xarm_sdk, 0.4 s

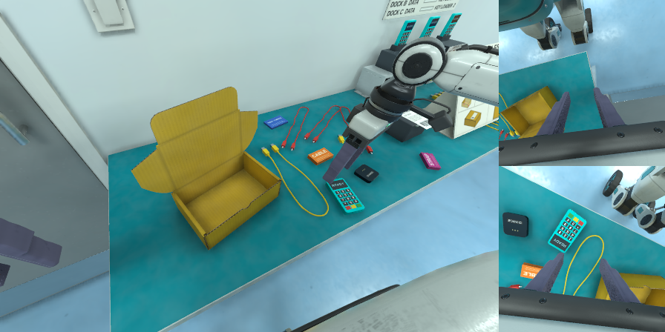R 394 -353 114, 7 16 -98, -37 92 12, 75. L 316 197 232, 5 -14 -99, 0 99 -14, 50. Base. Head -20 46. Camera 146 -27 485, 65 -24 -72, -34 -94 0
right.set_servo_cartesian([394.1, -352.9, 113.8, 172.8, 7.1, -159.0])
right.set_gripper_position(499)
left.set_servo_cartesian([316.3, 197.0, 231.6, -171.9, 3.1, -179.5])
left.set_gripper_position(329)
base.move(0.0, 0.0, 0.0)
head.move(-20.0, 46.1)

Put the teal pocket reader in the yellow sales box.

right.set_servo_cartesian([381.2, -386.7, 108.1, 178.8, 0.6, -182.2])
left.set_servo_cartesian([316.3, 196.9, 231.7, -172.0, 3.1, -179.5])
base.move(0.0, 0.1, 0.0)
